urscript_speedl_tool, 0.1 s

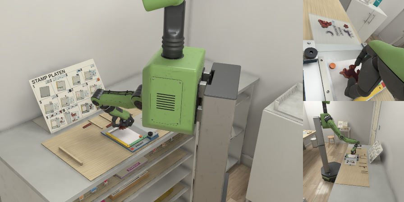R -131 1015 1527, 2 100 3, 100 -2 6, 20, tips 17 22 107, 17 70 108, 6 43 68, -10 41 60. Base. Camera 1067, 1 49 87, 100 -2 0

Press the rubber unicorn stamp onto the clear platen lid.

speedl(in_tool([0.000, 0.000, 0.000, 0.00, 0.00, 0.00]), a=5)
rq_move(210)
set_thumb([0.000, 0.000, 0.000])
set_index([0.000, 0.000, 0.000])
set_middle([0.000, 0.000, 0.000])
set_ring([0.000, 0.000, 0.000])
set_base([0.000, 0.000, -0.46])
